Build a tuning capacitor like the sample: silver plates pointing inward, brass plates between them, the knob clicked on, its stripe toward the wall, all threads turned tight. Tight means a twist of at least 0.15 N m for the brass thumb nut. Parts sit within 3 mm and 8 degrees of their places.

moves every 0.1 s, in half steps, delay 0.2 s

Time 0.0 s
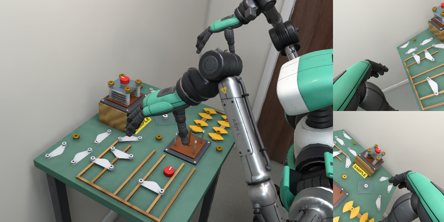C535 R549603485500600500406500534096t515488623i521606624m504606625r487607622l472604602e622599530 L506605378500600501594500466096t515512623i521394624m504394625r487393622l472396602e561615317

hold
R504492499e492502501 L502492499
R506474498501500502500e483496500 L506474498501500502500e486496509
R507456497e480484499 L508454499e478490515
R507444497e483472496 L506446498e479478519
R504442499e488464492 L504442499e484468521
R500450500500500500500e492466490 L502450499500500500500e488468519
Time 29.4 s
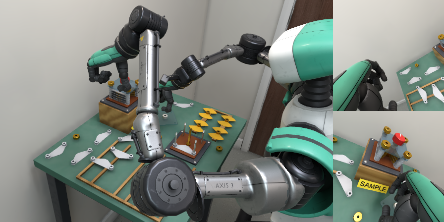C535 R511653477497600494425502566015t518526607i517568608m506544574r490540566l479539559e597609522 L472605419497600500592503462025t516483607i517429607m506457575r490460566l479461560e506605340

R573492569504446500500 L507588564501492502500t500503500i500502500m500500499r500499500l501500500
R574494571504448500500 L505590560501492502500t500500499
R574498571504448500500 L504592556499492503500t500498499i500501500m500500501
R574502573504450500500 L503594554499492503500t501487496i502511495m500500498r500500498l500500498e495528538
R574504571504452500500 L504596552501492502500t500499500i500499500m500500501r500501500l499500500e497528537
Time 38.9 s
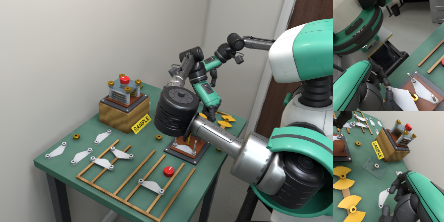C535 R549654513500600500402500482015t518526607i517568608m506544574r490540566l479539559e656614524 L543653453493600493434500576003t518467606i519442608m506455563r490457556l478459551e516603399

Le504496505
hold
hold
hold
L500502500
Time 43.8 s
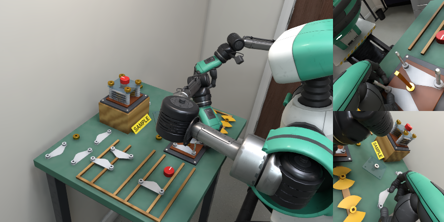C535 R549654513500600500402500482036t518514619i514585623m506544574r490540566l479539559e656614524 L545675453490599496442498582013t518473606i518434608m506456574r490460566l479461559e516612401

Rt498486499i501509499
hold
hold
hold
hold
R500498494500490500500t500502501i500492502 L502484499
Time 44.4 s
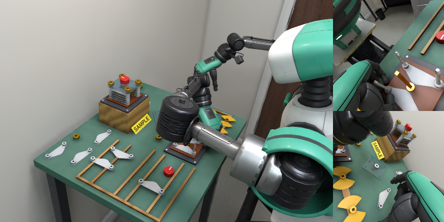C535 R549654513500600500402500482072t515488623i515606624m506544574r490540566l479539559e656614524 L545675453490599496442498582013t518473606i518434608m506456574r490460566l479461559e516612401

R500494487500480500500t500508501i500487502 L502468499e500482500
R499492479500464500500t500511501i500484501 L499450498e501468497
R498494473500448500500t500513501i500488500 L499440496500498500500
R497496469500440500500i500489500 L494432485499488498500
R497500469500436500500i500488500 L488434468500476496500
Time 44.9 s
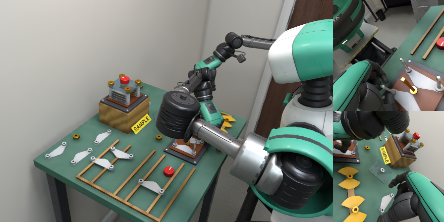C535 R549653508500600500409500458053t515498625i515589625m506544574r490540566l479539559e652614526 L545666453490599496442498581013t518473606i518434608m506456574r490460566l479461559e516606400

R495500470502434499500t500503498i500488500 L481444449502468495500e464472426
R496502472502434499500t500508499i500488500 L476458436503464497500
R496504472500436500500t500510500i500493500e444496510 L475470428501462497500
R498506473500436500500t500511500i500495500 L474478424500462496500
R498506473502434499500t499511500i499496500 L475484422502462495500e477496387
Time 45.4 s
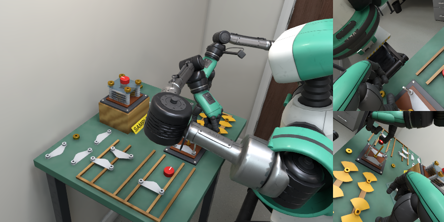C535 R548653501500600500448500414033t516510624i515572626m507544574r490540566l479539559e639614529 L541653440494600496422498562013t518473606i518434608m506456574r490460566l479461559e507601381

R498508473500434500500t499510500 L472488421503464497500e486498383
R496508474500436500500t499500500i500498500 L472496419503464497500e495504378
R496510474502436499500t500504499i501494498m500500499r500500499l500500499 L474502418503464497500e504512379
R498512473502434499500t500502500i500500499m499500500r500500501l500500501 L476506424503468497500e512514391
R498512473500434500500t501505500i500501500 L477506434503474497500
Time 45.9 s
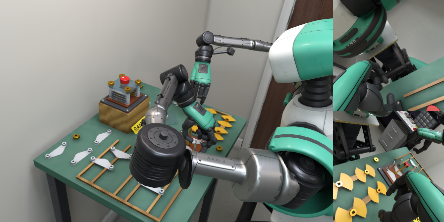C535 R548656494500600500506500400021t515519624i515567625m507544574r490540565l479539559e623614529 L534651418499600498405499533013t518473606i518434608m506456574r490460566l479461559e505602349

R498512473500436500500t501500500m500500501r500500501 L484508451501482497500
R498516473500436500500t500504499i500496499m500500499r500500499l500500499 L491508469500488500500
R496516474503434501500t501507498i501491498m500500497r500500497l500500497 L495506487
R496520474503436501500t500507499l501500497e442502481
R498520473500442500500t500505499m500500497r500500497l501501497e451500482
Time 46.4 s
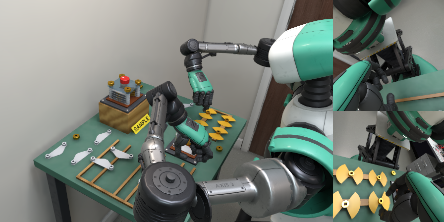C535 R547660486500600500566500425011t516527623i516562624m506544572r490540564l479539558e607616526 L530653407500600500402500518013t518473606i518434608m506456574r490460566l479461559e508605333

R500518477500450500500t499497502i499508502m500500502r500500502l500500502e459494483 L502498499
R500514483500466500500l500500502e472488487
R500510487502478499500l500499503e482486492
Rm500500502
hold
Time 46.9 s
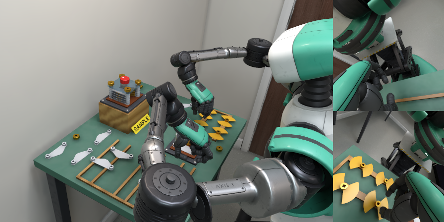C535 R546664482500600500587500451015t515526625i515568625m506544573r490540566l479539559e597614522 L530653407500600500402500518013t518473606i518434608m506456574r490460566l479461559e508605333

hold
hold
R502506499
R502514499
R502524499
R504528499
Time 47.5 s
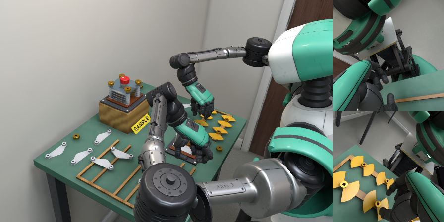C535 R546665482501600500588500452016t515525625i515569625m506544574r490540566l479539560e597615522 L530653407500600500402500518013t518473606i518434608m506456574r490460566l479461559e508605333

R504528499
R502524499
R500522500
R500520500
R500516500
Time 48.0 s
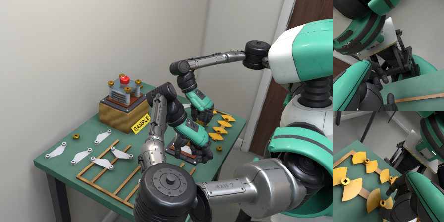C535 R547671481501600500588500452016t515525625i515569625m506544574r490540566l479539560e597618522 L530653407500600500402500518013t518473606i518434608m506456574r490460566l479461559e508605333

R502512499
R502506499
hold
Rt500505500i499497500
Rt500507500i500495500
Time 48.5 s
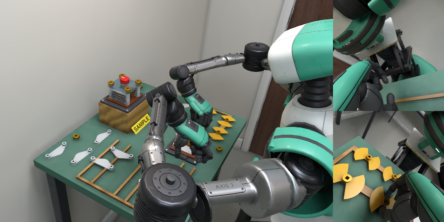C535 R547675481501600500588500452016t515525625i515569625m506544574r490540566l479539560e597619522 L530653407500600500402500518013t518473606i518434608m506456574r490460566l479461559e508605333

Rt500507500i500495500
Rt500506500i500494500
Rt500501499i500494500
Ri500494500
Ri501494500
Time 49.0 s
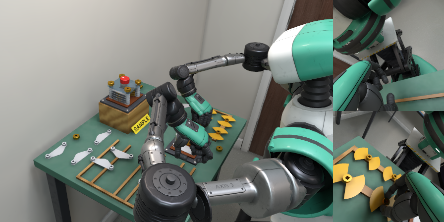C535 R547675482501600500588500452007t515531625i515562626m506544574r490540566l479539560e597619522 L530653407500600500402500518013t518473606i518434608m506456574r490460566l479461559e508605333

Rt501506499i501497499
Rt501511498i501494497m500500498r500500498l500500498
Rt501515496i501490496m500500497r500500497
Rl501500497
R500492500i502489496m500500497r500500497l501501497
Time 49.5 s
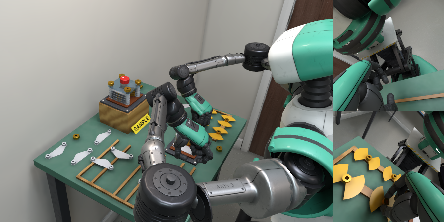C535 R547675481501600500588500452004t515532625i516559625m506544574r490540565l479539559e597619522 L530653407500600500402500518013t518473606i518434608m506456574r490460566l479461559e508605333

R502484499m500500497r500500497
R502474499m500500497l500500498e505484502
R500468500t502512497m500500497r499500497l500500498e503480501
R500470500
R500480500m500500497r500501497l500501498
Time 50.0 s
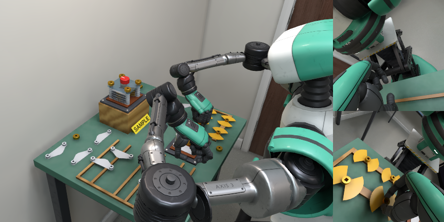C535 R547671481500600500588500452003t515534624i516559625m506544569r491540561l479540555e597616522 L530653407500600500402500518013t518473606i518434608m506456574r490460566l479461559e508605333

R500490500
R500496500m500500497r500501498l500501498
hold
Rm500500497r499501499
R499496498
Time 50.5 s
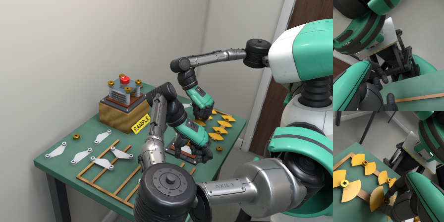C535 R547667481501600500588500452003t515534625i516559625m506544565r490541557l478541552e597615522 L530653407500600500402500518013t518473606i518434608m506456574r490460566l479461559e508605333

R497486493
R493472481499502503500m500501499r500501499l500501499
R485454461
R477438440499502503500
R470438421501502504500e450470470
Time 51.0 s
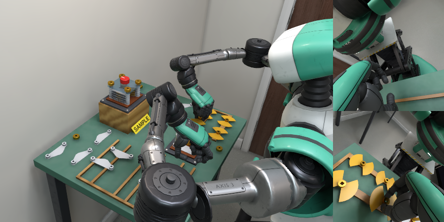C535 R546664479500600500587500451004t515534625i516559625m506545562r490542556l478542551e595614521 L530653407500600500402500518013t518473606i518434608m506456574r490460566l479461559e508605333

R467448412501502504500e445470463
R466468415500502504500e447480460
R469484424e454492462
R479498444499502503500e465498470
R487504466
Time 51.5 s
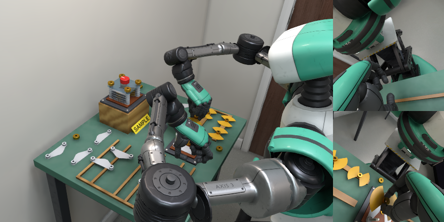C535 R537651458496600501586503450004t515534625i516559625m507545562r490542556l478542551e582608511 L530653407500600500402500518013t518473606i518434608m506456574r490460566l479461559e508605333

R494506485
hold
hold
hold
R500500500
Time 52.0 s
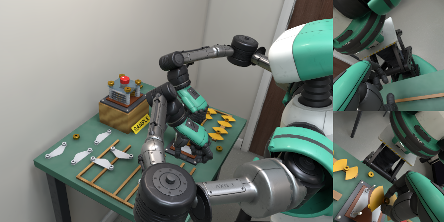C535 R535652452496600500586504449004t515534625i516559625m507545562r490542556l478542551e579608509 L530653407500600500402500518013t518473606i518434608m506456574r490460566l479461559e508605333

R498504501501500497500
R498508501500498496500
R498508501500498496500
R498506501501500497500
R498504501
R500504500
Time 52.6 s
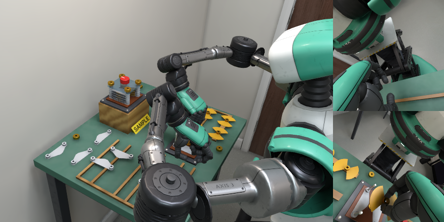C535 R534653452498600501586502450004t515534625i516559625m507545562r490542556l478542551e578609508 L530653407500600500402500518013t518473606i518434608m506456574r490460566l479461559e508605333

R500504500
R500506500
R500508500
R502508499
R502508499
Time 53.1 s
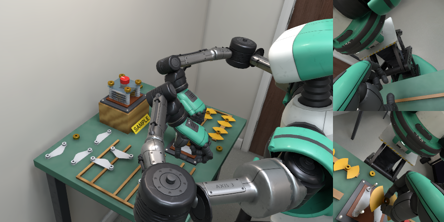C535 R534655452498600501586502449004t515534625i516559625m507545562r490542556l478542551e577610508 L530653407500600500402500518013t518473606i518434608m506456574r490460566l479461559e508605333

R500506500
R500504500
hold
hold
hold
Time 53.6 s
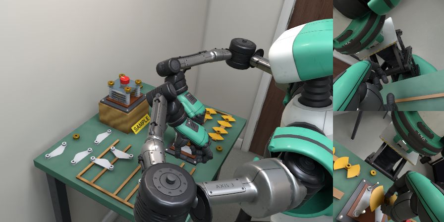C535 R534657452498600501586502449004t515534624i516559625m507545562r490542556l478542551e577611508 L530653407500600500402500518013t518473606i518434608m506456574r490460566l479461559e508605333

R500508500
R500518500
R501528502
R501532502
R501536502e500510500
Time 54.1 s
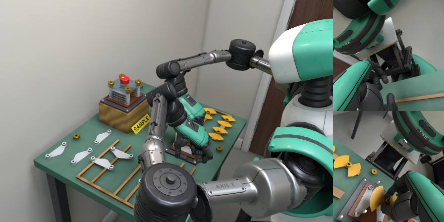C535 R534660452498600501586502449004t515534624i516559625m507545562r490542556l478542551e577613508 L530653407500600500402500518013t518473606i518434608m506456574r490460566l479461559e508605333

R500536500e500510500
R500534500t503511496r500501500e500512500
R501532502e500514500
R501526502
R501518502t501508498i501491498
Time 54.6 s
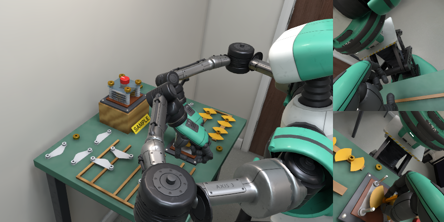C535 R534669452499600501586502450004t516534624i516560625m506545562r490543556l478542551e577616508 L530653407500600500402500518013t518473606i518434608m506456574r490460566l479461559e508605333

Rt500503499i500497499
Rt500499500i500501500
Rt500498500
Rt500498500i500501500
Rt500498500i500502499
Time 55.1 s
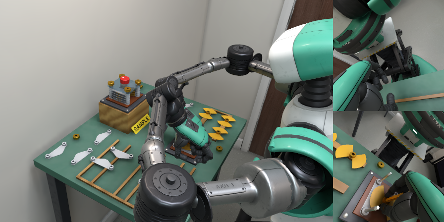C535 R534672452499600502586502449006t516533624i516562626m506545562r490543556l478542551e577617508 L530653407500600500402500518013t518473606i518434608m506456574r490460566l479461559e508605333

Rt500495500i500505499m500500502r500499501l500499501
Rt500495500i500505500m500498505r500500503
Rm500498510r500499505l501498505
Rt499498500m500497510r500497505l501499504
Ri499500500m500500511r500498506l501499506
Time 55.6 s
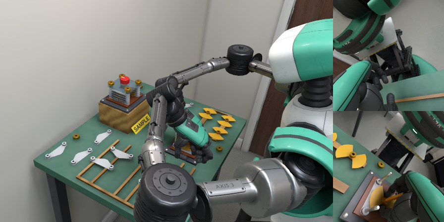C535 R534672452499600502586502449013t516527624i516567625m506544566r490543559l478541552e577617508 L530653407500600500402500518013t518473606i518434608m506456574r490460566l479461559e508605333

Rm500502509
Rm500502507l500499504
Rr500500502l500500502
Rm500501503l500500501
R503498501m500502501 L498498501500498500500t499502500i499498500
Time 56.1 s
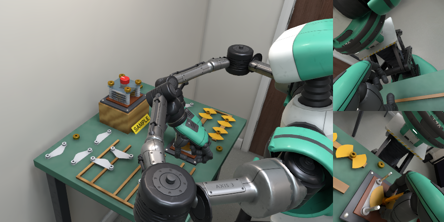C535 R534672452499600501586502449014t515526624i515567625m506544579r490540566l478539559e577617508 L530653407500600500402500518013t518473606i518434608m506456574r490460566l479461559e508605333

R503490501 L487496500500492500500
R503476501m499501499 L477494500500482500500
R503460501m499501499 L459496498500464500500
R507444502500500500500m500500498 L445498497500448500500
R526436505m500500497e516470515 L441506497500438500500e520504456
R548436510m500499498e532468529 L441512497500436500500
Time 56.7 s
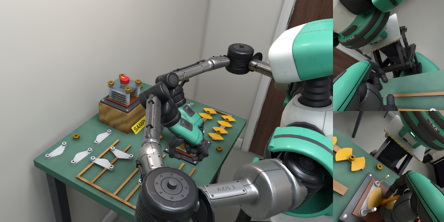C535 R535664452499600502586502450015t515526624i515567625m506546579r490540566l478539559e578614508 L522652407501600500400501493015t517474606i517432608m506456574r490460566l479461559e510606328

R569448513497500499500m500499498e546478538 L442516498499434503500
R578466515m500499498e553486540 L444522498499434503500
R574484515i500501500 L444526498501434502500
R563496513499500498500 L444532498501436502500
R543504507m500499499 L447536496501444502500
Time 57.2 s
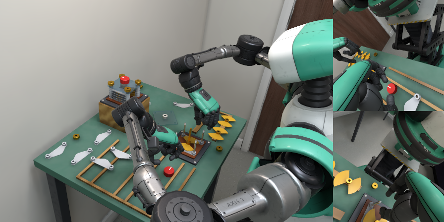C535 R550653455499600501586501450015t515526624i515566625m506545576r490540566l478539559e590609518 L508656406500600500418500442015t517474606i517432608m506456574r490460566l479461559e516609317

R526508505m500499499 L454536498500452500500
R511506502m500499499 L466530500500466500500
L478522500501480502500
L491510499501490502500
hold
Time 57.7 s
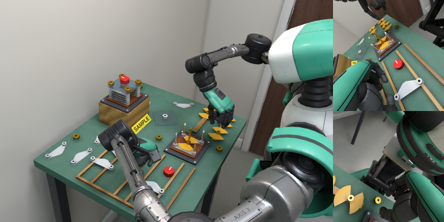C535 R558654457499600500586501450014t515526624i515567625m506544575r490540566l478539559e595610520 L496665406501600500450500414015t517474606i517432608m506456574r490460566l479461559e519612313

hold
L500500500
hold
L500502500
L500508500
L500518500
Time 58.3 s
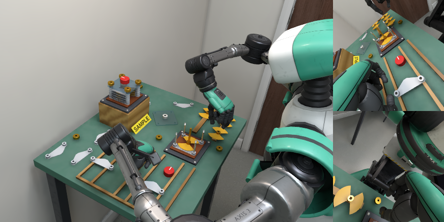C535 R558654457500600500586500450014t515526624i515567625m506544575r490540566l478539559e594610520 L495666405500600500452500412015t517474606i517432608m506456574r490460566l479461559e519612313

L498526501
L498530501
L498526501
L500522500
L502520499
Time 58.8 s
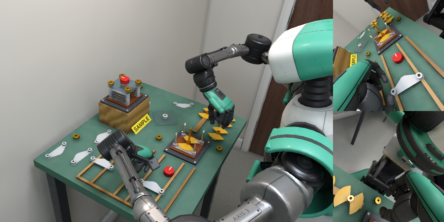C535 R558654457500600500586500450014t515526624i515567625m506544575r490540566l478539559e594610520 L495672406500600500452500412015t517474606i517432608m506456574r490460566l479461559e519613314

L502518499
L500514500e500496500
L500508500
hold
hold
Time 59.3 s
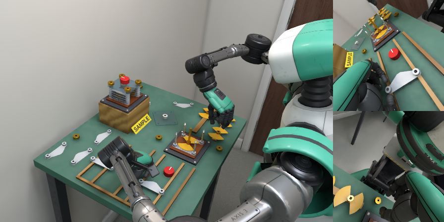C535 R558654457500600500586500450014t515526624i515567625m506544575r490540566l478539559e595610520 L495676406500600500452500412015t517474606i517432608m506456574r490460566l479461559e518613314

Lt501497500i501503500
Lt501495500i501506500
hold
Li500506500
L500500500i501506500
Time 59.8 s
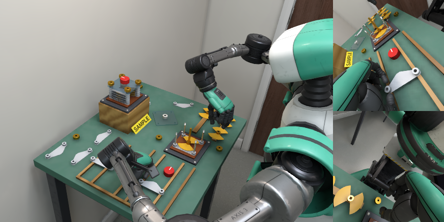C535 R558654457500600500586500450014t515526624i515567625m506544575r490540566l478539559e595610520 L495676406500600500452500412010t518471607i518436608m506456574r490460566l479461559e518613314

Lt500499500i501506500
Lt500497500i501506500
Lt500496500i501506500
Lt500499499i500502498
Lt500497497i500504496m500500497r500500497l500500498
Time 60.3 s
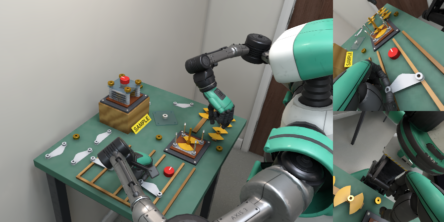C535 R558654457500600500586500450014t515526624i515567625m506544575r490540566l478539559e595610520 L495677406500600500452500412004t518469607i519443609m506456574r490460566l479461559e518613314

L500500500t501496497l501500497
L500492500t501495498i501506497m500500497r500500497
L500482500m500500497r500500497l501499497
L500472500m500500497r500500497
L500468500m500500497r500500497l500500498
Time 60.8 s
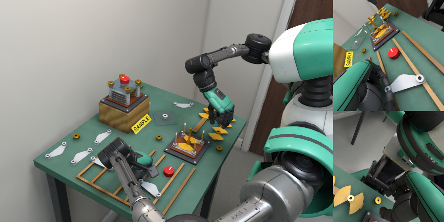C535 R558654457500600500586500450014t515526624i515567625m506544575r490540566l478539559e595610520 L495676406500600500452500412003t518467606i518443608m506456571r490460563l479461557e518613314

L500472500m500500497r500500497l500500498
L502480499
Lm500500497r500499497l500499498
L500496500
L500498500m500500497l500499498
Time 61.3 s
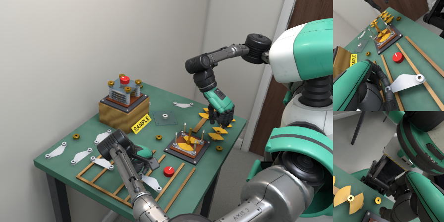C535 R558654457500600500586500450014t515526624i515567625m506544575r490540566l478539559e595610520 L495669406500600500452500412003t518467607i518443608m507456566r490460559l479460553e519612313

hold
Lm500499498r500499499l500499499
hold
L504494505
L509488512r499498499
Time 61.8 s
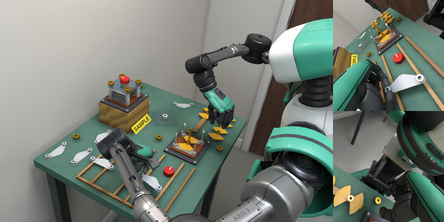C535 R558654457500600500586500450014t515526624i515567625m506544575r490540566l478539559e595610520 L495669406500600500452500412003t518467607i518443608m507455563r490458556l478458551e519612313

L517476528500496500500
L528466545500494500500
L540460562500492500500e482478526
L546460572500490500500
L550464577500488500500
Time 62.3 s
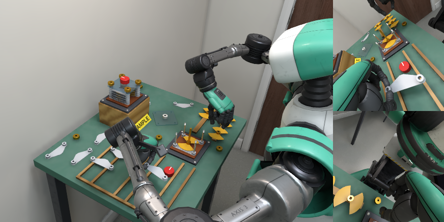C535 R558654457500600500586500450014t515526624i515567625m506544575r490540566l478539559e595610520 L500662415500600500456500410003t518467607i518443608m507455562r490457556l478458551e516610317

L552472581502486499500
L552480581502486499500e475472554
L554486580502488499500e476470562
L550492575503488501500e480474561
L542500566502490499500e484480559
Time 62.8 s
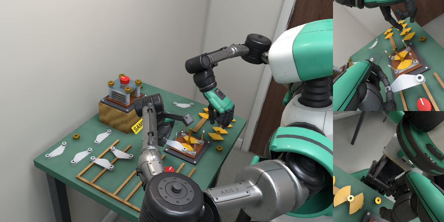C535 R558654457500600500586500450014t515526624i515567625m506544575r490540566l478539559e594610520 L514656436501600500466500406003t518467607i518443608m507455562r490457556l478458551e509603331

L531506548500494500500
L520506531500496500500
L513504517
hold
L501500502503500501500
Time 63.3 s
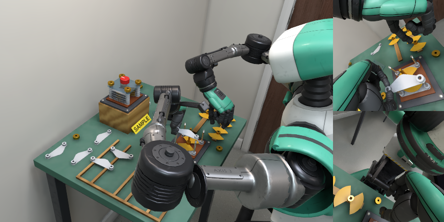C535 R558654457500600500586500450014t515526624i515567625m506544575r490540566l478539559e595610520 L521657448501600500471500404003t518467607i518443608m507455562r490457556l478458551e506599342

hold
hold
L499500498
L500504500
L500508500
L498508501497498499500t499496497
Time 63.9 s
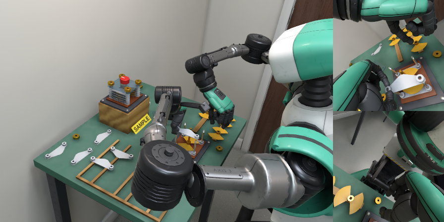C535 R558654457500600500586500450014t515526624i515567625m506544575r490540566l478539559e595610520 L521657448500600501471501404003t518467607i518443608m507455562r490457556l478458551e506600342

L498508501
L500508500500500500500
L502510499
L502508499
L500508500
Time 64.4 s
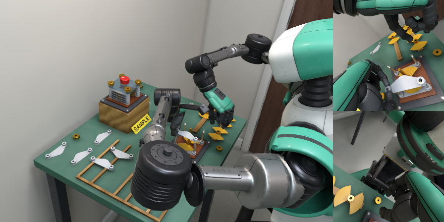C535 R558654457500600500586500450014t515526624i515567625m506544575r490540566l478539559e595610520 L521660448501600500472500404003t517467607i518443609m507455562r490457556l478458551e506600343

L500508500
L500508500
hold
hold
hold
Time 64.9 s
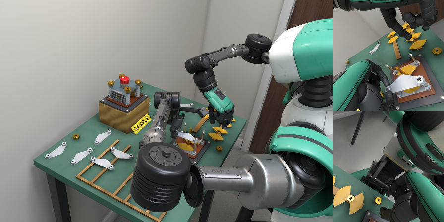C535 R558654457500600500586500450014t515526624i515567625m506544575r490540566l478539559e595610520 L521662448501600500472501404003t517467607i518443609m507455562r490457556l478458551e506601343

L500492500
L500486500
L500484500
L502484499
hold
